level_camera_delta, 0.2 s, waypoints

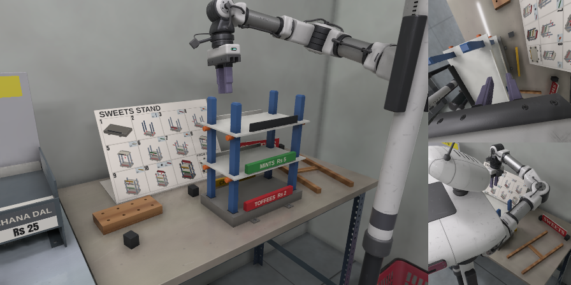R 34 118 883, 7 99 -14, -50 16 85, 27. Base. Camera 457, 0 31 95, 100 -1 0

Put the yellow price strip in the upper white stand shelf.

R476546520498502498500 B500500500
